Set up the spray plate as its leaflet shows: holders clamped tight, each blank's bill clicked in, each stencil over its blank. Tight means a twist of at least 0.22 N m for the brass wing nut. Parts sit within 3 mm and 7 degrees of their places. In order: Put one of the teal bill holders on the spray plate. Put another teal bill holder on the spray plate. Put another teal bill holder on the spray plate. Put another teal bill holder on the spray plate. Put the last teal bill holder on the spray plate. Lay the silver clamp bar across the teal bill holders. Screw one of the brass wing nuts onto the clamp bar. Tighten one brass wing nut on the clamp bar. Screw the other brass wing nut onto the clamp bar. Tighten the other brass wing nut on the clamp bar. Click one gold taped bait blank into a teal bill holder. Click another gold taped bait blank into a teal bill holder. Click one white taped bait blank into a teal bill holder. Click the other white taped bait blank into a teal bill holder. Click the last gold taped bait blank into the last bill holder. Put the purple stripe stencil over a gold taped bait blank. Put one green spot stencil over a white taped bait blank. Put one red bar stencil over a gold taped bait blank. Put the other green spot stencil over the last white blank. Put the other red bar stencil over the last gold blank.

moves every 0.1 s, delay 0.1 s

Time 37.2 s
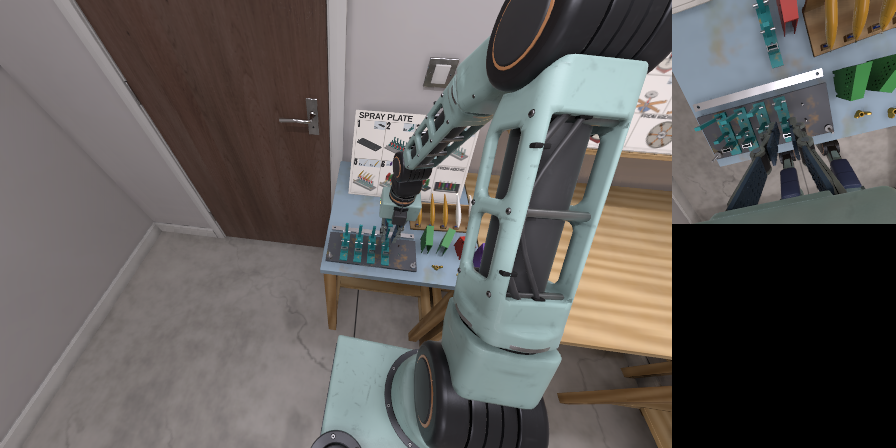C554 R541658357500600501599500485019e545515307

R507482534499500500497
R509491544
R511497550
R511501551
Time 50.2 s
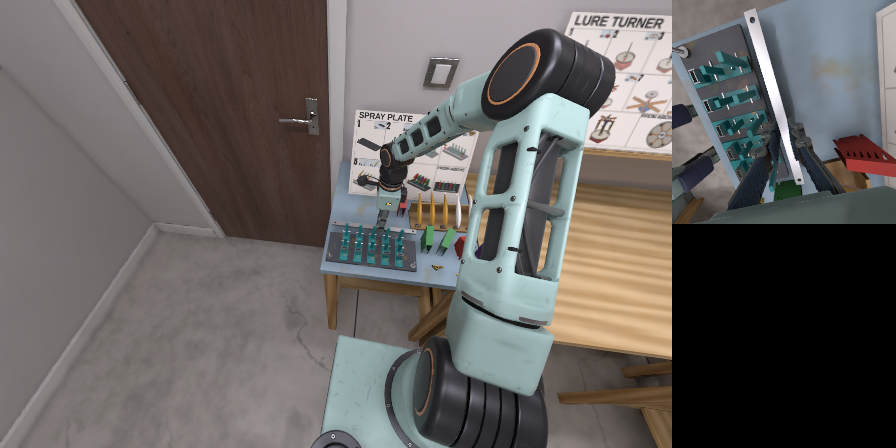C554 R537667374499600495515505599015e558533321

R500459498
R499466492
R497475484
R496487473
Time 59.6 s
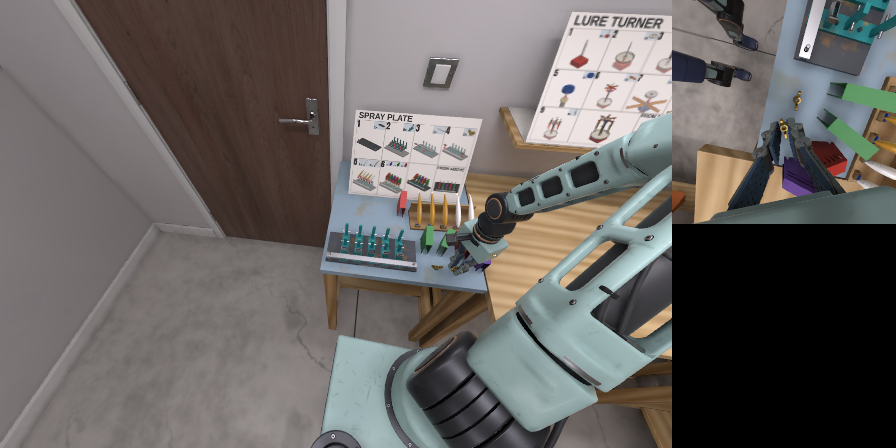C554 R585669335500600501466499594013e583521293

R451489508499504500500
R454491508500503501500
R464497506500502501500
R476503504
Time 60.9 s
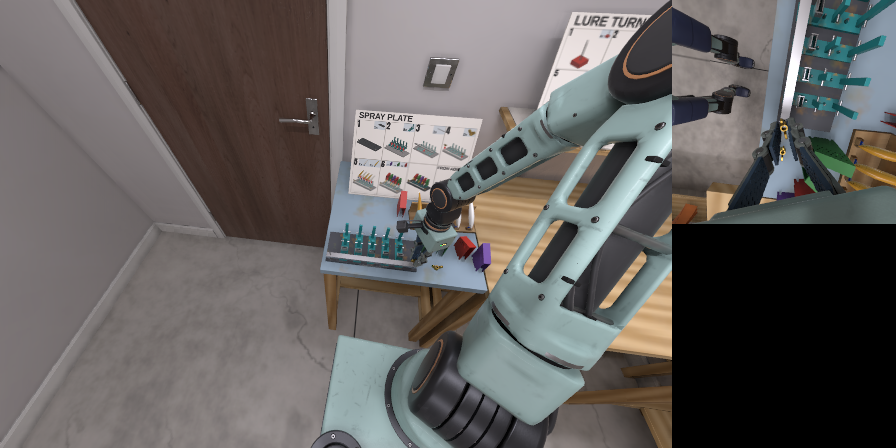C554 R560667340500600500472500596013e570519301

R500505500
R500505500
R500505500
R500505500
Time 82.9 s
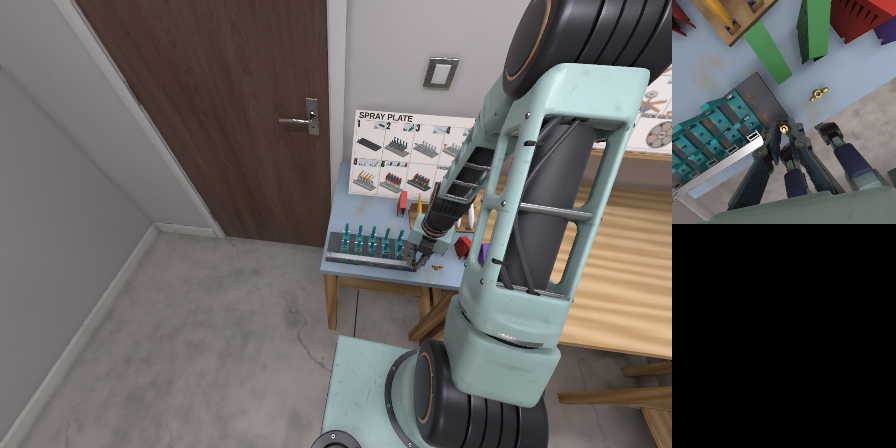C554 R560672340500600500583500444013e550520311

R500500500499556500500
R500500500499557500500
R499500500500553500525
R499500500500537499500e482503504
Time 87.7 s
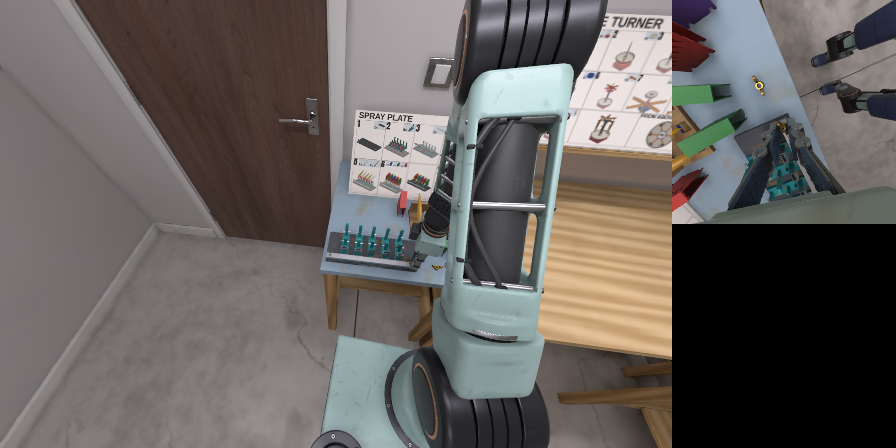C554 R560673340499600500465500406013e537522314

R499500501499513500500
R499500501500513500500
R499500500500509500500
R499500500500506500500
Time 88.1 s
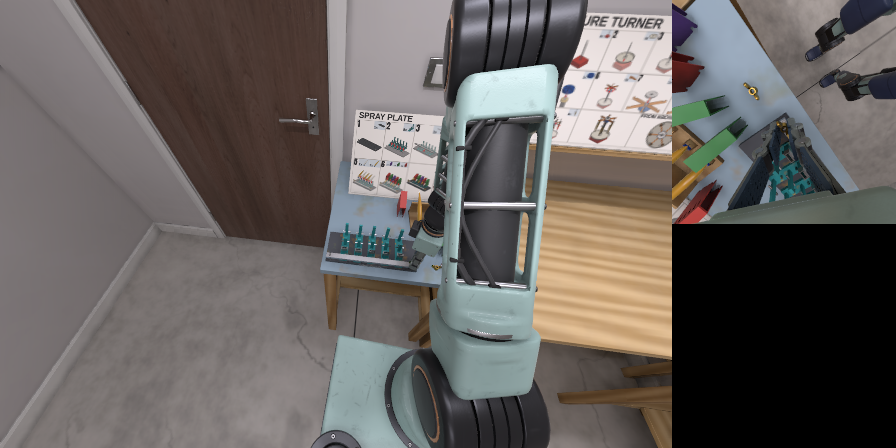C554 R560673340499600500450499414013e535522315

R499500500500505500500
R499500501500505500500
R499500501500505500500
R499500501500505500500
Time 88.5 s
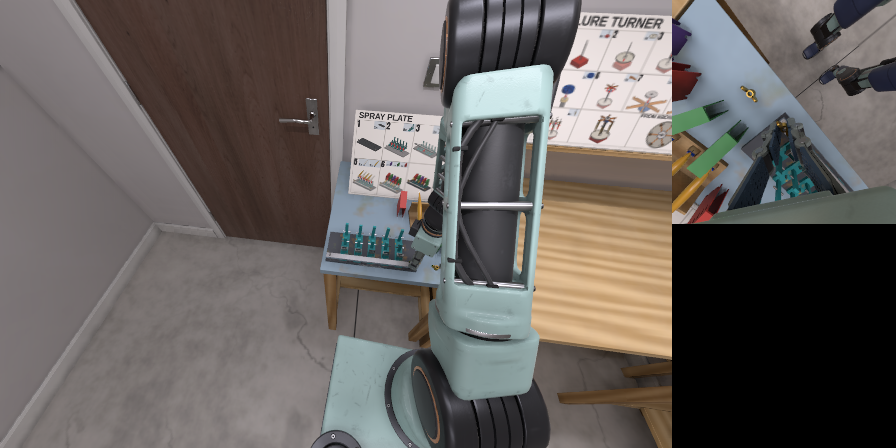C554 R560673340499600500444499417013e535522315

R499500501500505500500
R499500501500505500500
R499500501500505500500
R500500500500500500500
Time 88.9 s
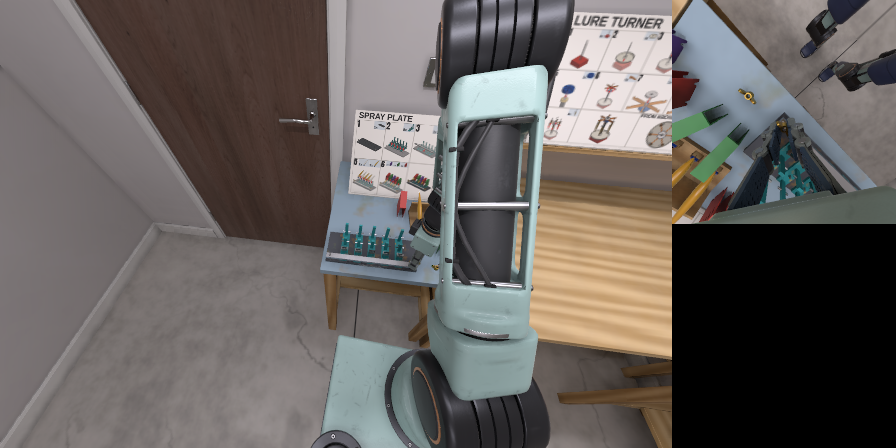C554 R560673340499600499439499421013e534523315

hold
hold
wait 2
R500500500500499500515
R500500500500499500510
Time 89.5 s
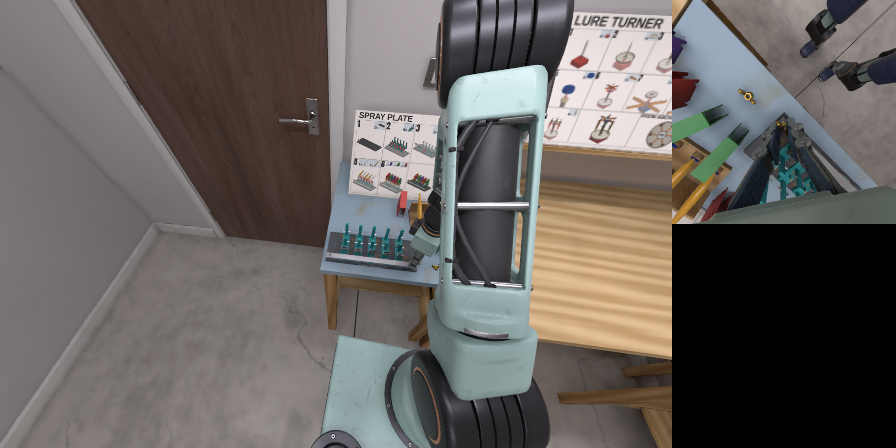C554 R560673340499600499439499420013e534523315

hold
hold
hold
hold
R500493500
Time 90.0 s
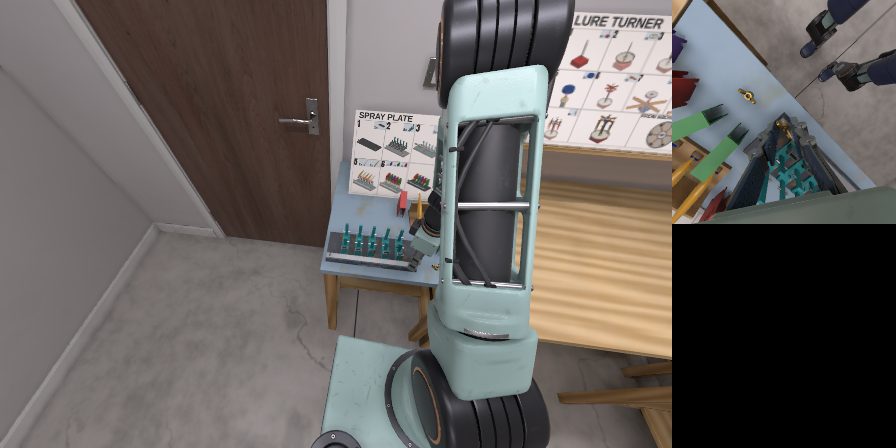C554 R560673340499600499440499420024e534523315

R500484500
R500476500500496500500
R502472500500492500506
R509476500500488500500
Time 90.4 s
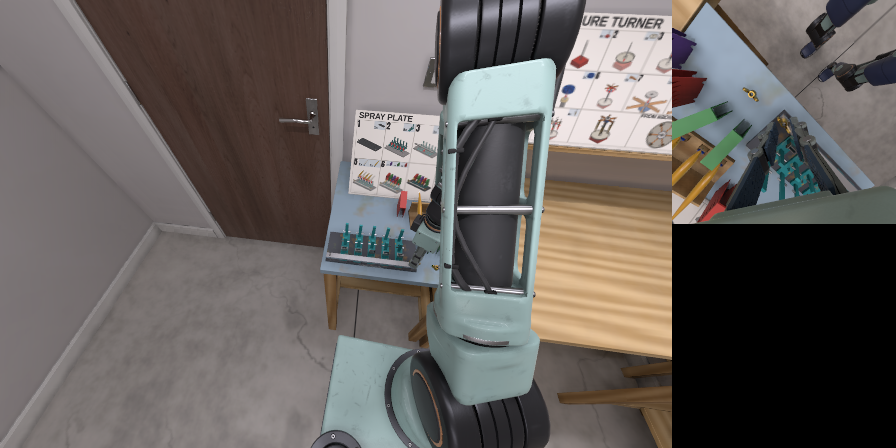C554 R560666340499600500442499419024e532519311

R516484499500485500500
R522497500500484500500
R524508500500483500500
R525515500500483500500
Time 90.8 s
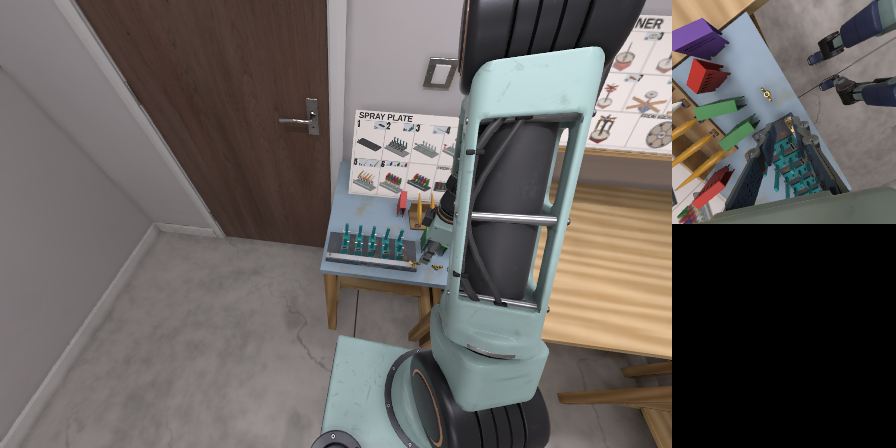C554 R568660340500600500463500407030e538516307

R524517500500483500500
R522516500500485499500
R518513500500487499500
R510508500
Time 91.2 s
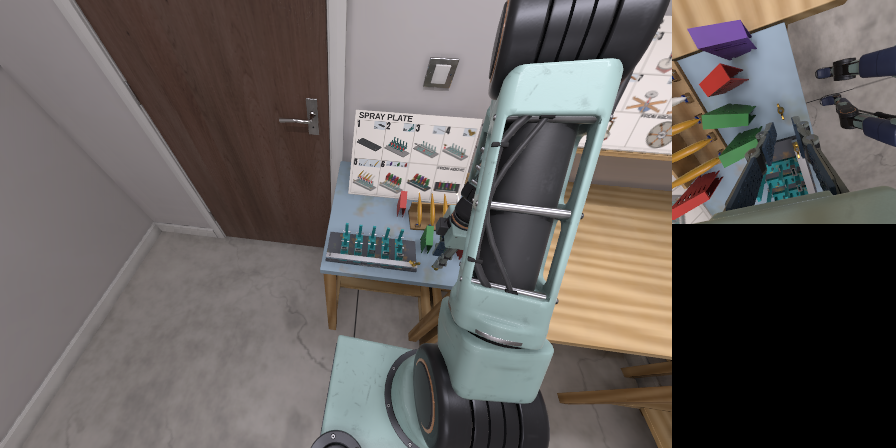C554 R578667339500600499487499401030e547520312

R503505500501498500500
hold
R500500500500500500500
R500500500
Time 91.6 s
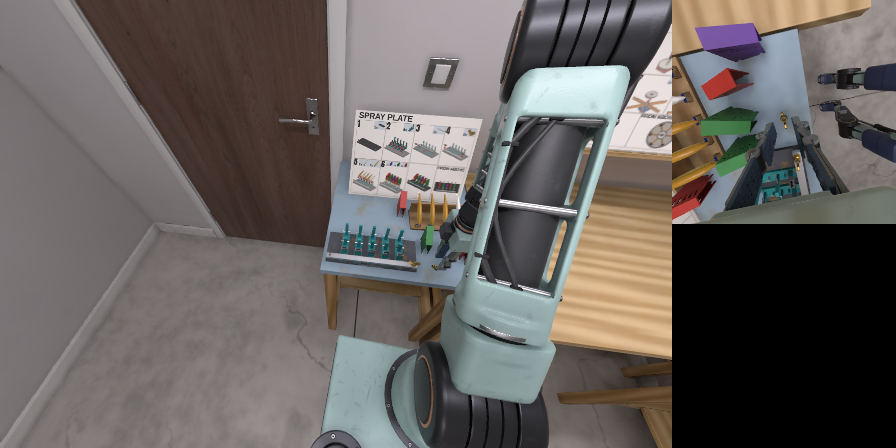C554 R579669339500600500491500400030e549521312

hold
R500501500
R500506500
R500513500500501499500
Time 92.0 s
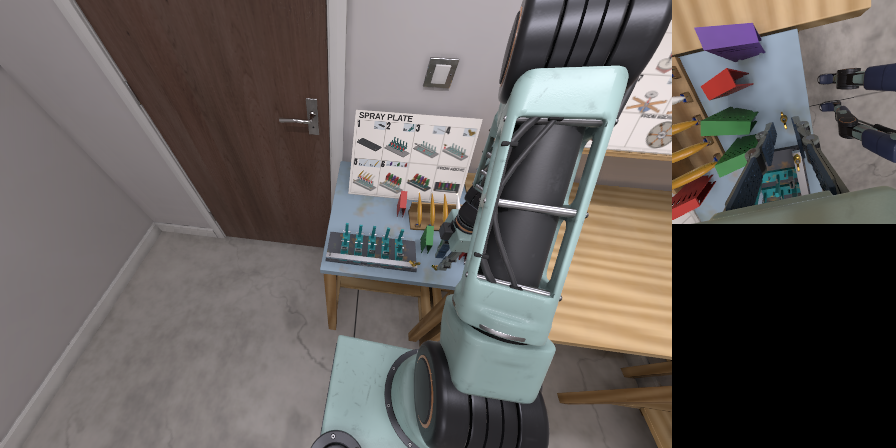C554 R580670339500600500491500400030e550522313

R501518500
R500519500
R500514500
R500508500
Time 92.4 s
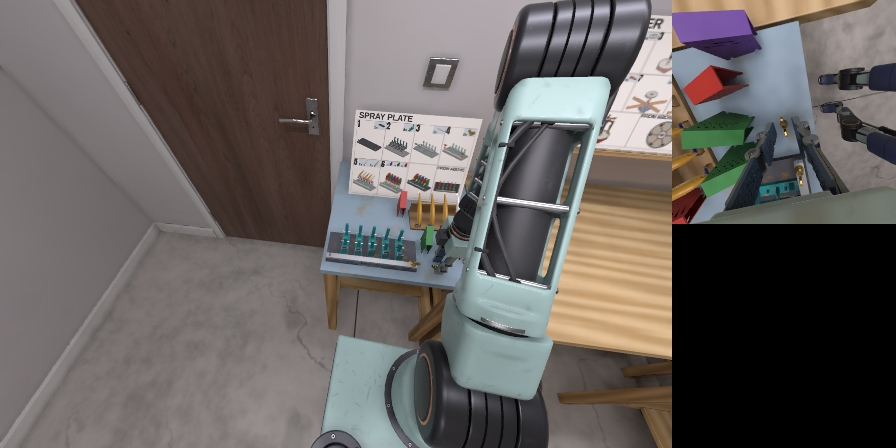C554 R580677339501600500490500400030e552527317

hold
R500501500
hold
R500500500500500500470
hold
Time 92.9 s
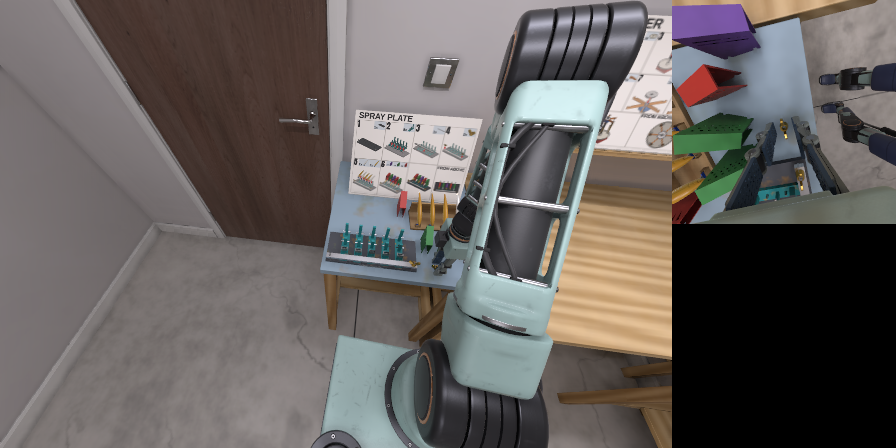C554 R580678339501600500490500400030e553527318

hold
hold
hold
hold
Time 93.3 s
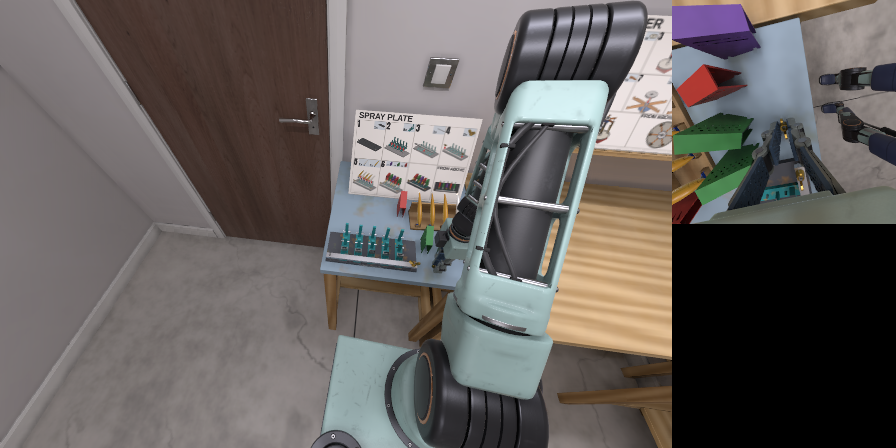C554 R580678339501600500490500400013e553527318

hold
hold
R500491500500499500500
R498482500500496500500
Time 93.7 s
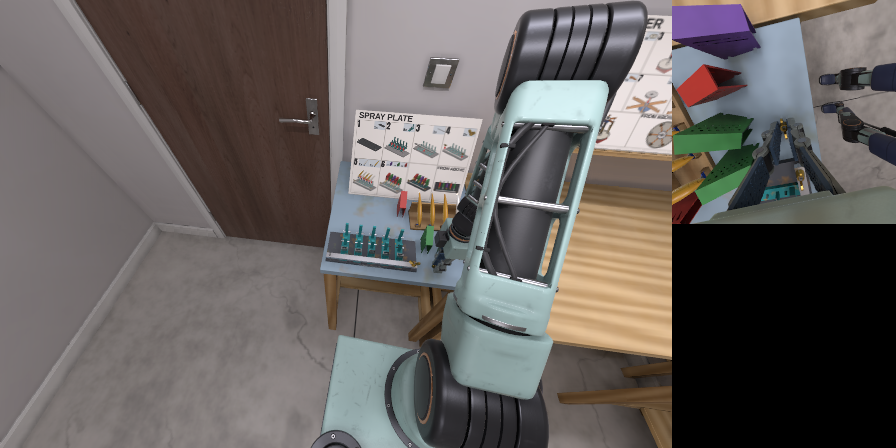C554 R580677339501600500491500400013e552526317

R492475501500486500500
R485472502500477500500
R473477503499468500500
R464485503499460500500
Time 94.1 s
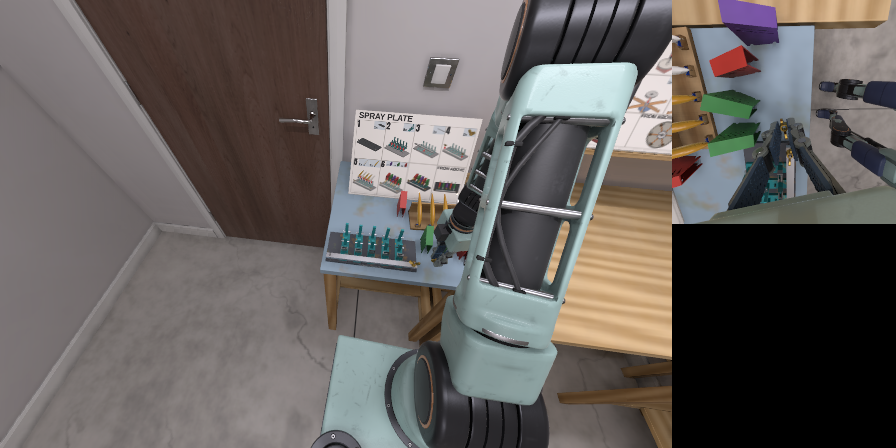C554 R573666340501600500524500403013e546518309

R459492504499455500500
R460497505499454500500
R462499504499454500500
R464500504500454501500
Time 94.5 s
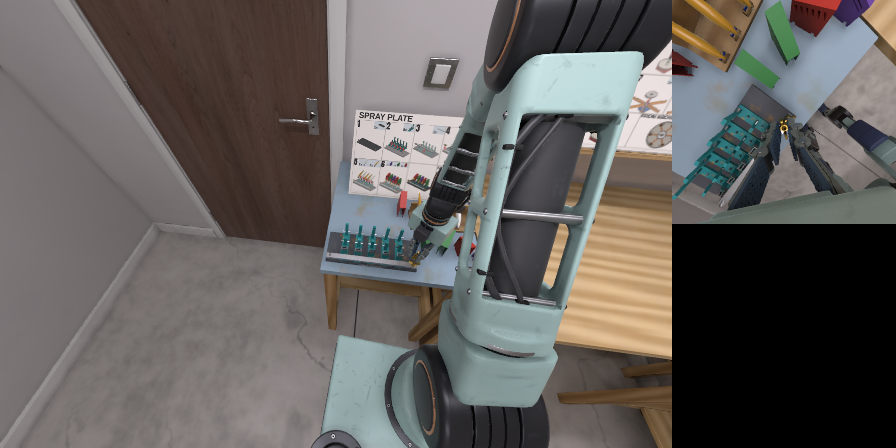C554 R557664342502600500575498434013e541515307

R465500504500454501500
R466500504500454501500
R466500504500454501500
R466500504500454500500
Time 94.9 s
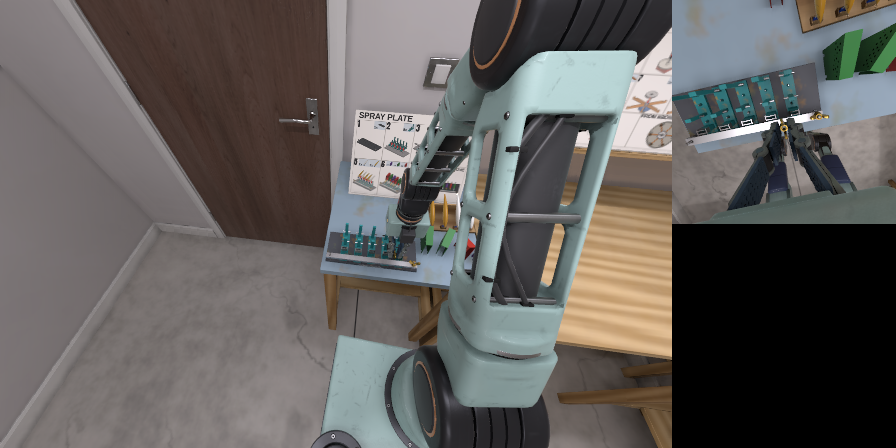C554 R540664344501600500600499508013e538514306

R466500504500454500500
R465500504500453501500
R465500504499454501500
R464500504500454500500
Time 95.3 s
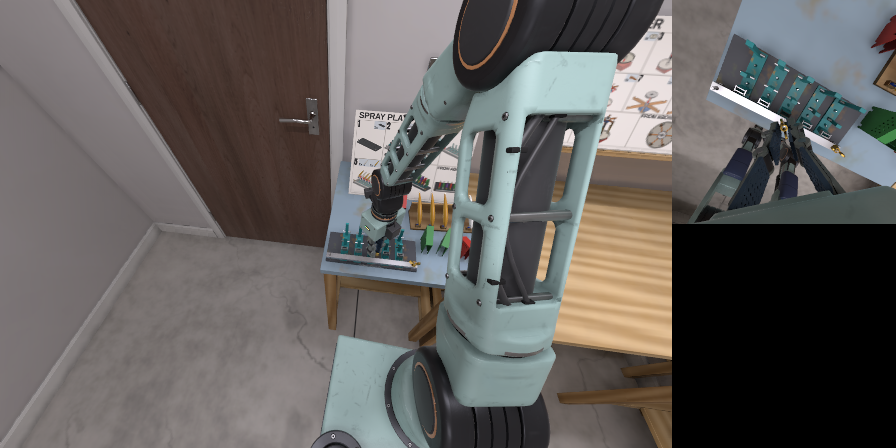C554 R525664346501600500570499572013e535516307

R461500504500454500500
R459500504500454501500
R456500505500455501500
R455501505500458501500
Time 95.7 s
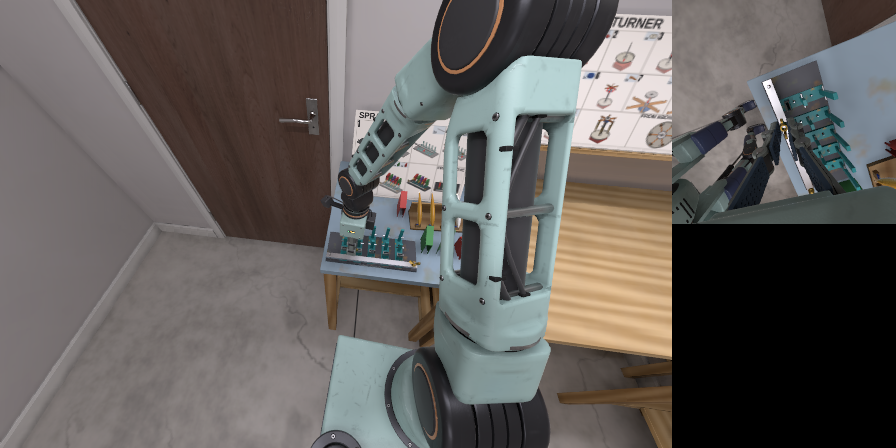C554 R510664348500600501516499599013e533517309

R462505504500467500500
R473508502500479500500
R487507501500490501500
R496505500
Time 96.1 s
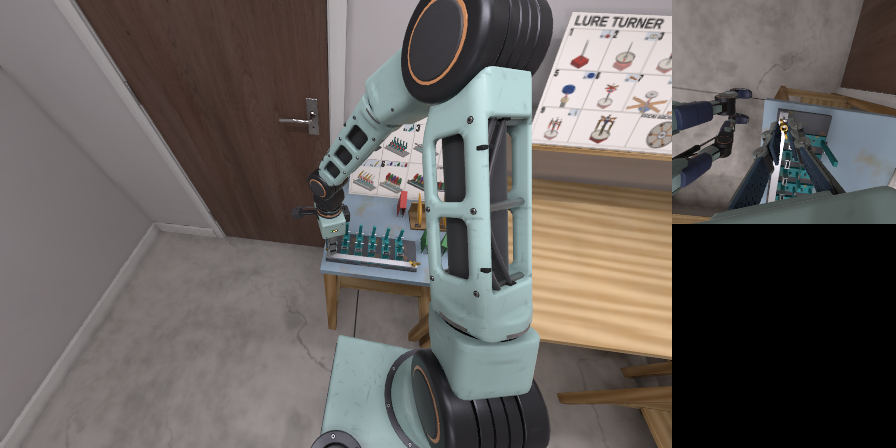C554 R495666349501600500473500596013e529522314

hold
hold
hold
R500501500
R500503500
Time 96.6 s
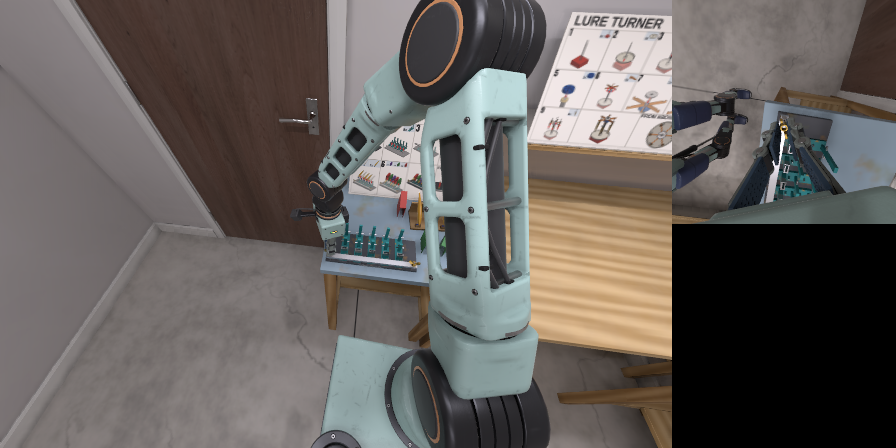C554 R495667349500600500472500596013e528523315

R500505500
R500505500
R500505500
R500505500
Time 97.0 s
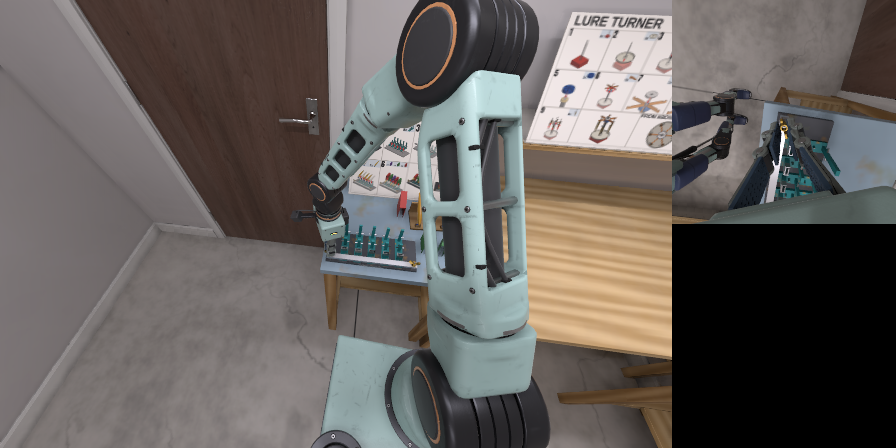C554 R495669349500600500472500596013e528524316

R500505500
R500504500
R500503500
hold
